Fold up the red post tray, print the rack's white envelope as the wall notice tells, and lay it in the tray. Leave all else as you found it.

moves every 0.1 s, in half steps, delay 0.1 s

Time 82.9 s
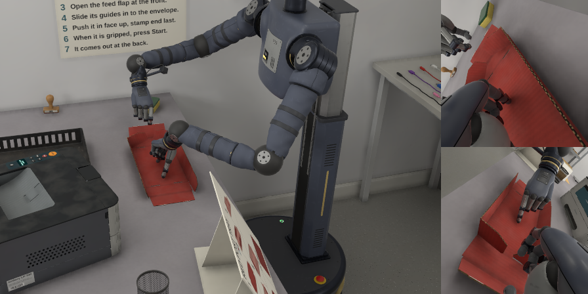C531 R436780760501600496530496405029t516517607i516578608m506544574r490540566l478539560e484731833 L454792703474596491528499404058t511502625i511402625m506455565r490458557l478459552e539746645

R490548511 Lt504498501i504504502m500500499
R496542500 Li504503501l500500501
R497528499t499500500 Lm500500501r499500501
Lt504496501i504505502
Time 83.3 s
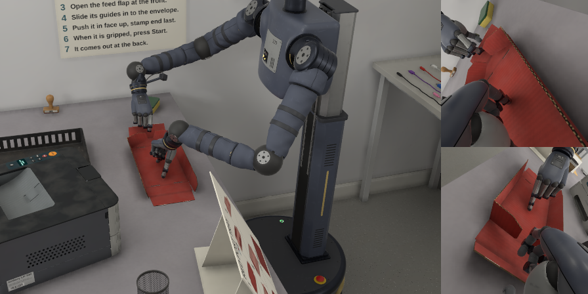C531 R435789762500600500530500405029t517517607i516578608m506544574r490540566l478539560e485732832 L454792703474596491528498404058t511502625i511403626m506455564r490458557l478458552e539746645

Lt504494501i504507502r500500499
Lt504493501m500500499r500499499l500500499
R496504498t501504500i501496500 Lt504494501i504507502
R496504493t501505500i501495500 Lt504496501i504506502r500499499
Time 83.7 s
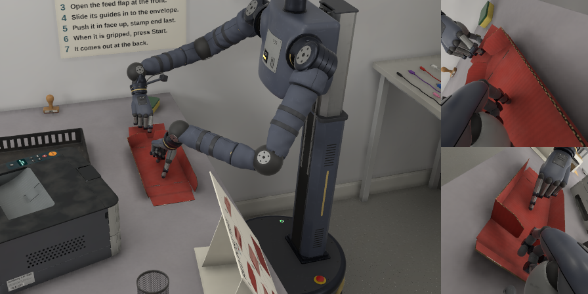C531 R435789762500600500530500405028t516517607i516577608m506544574r490540566l478539560e485733832 L454792703474596491528499404059t511502625i511402625m506455564r490457557l478458552e539746645

R497504488i501495500 Lt504498501i504504502l501500500
R497504488t500503500i500495500 Lt504500500i504502501m500500501r500501501l501501501
R498502489i500495500 Li504501501m500501503r500501502l501501502
R498500489t500502500i500495500 Li504501501r500501503
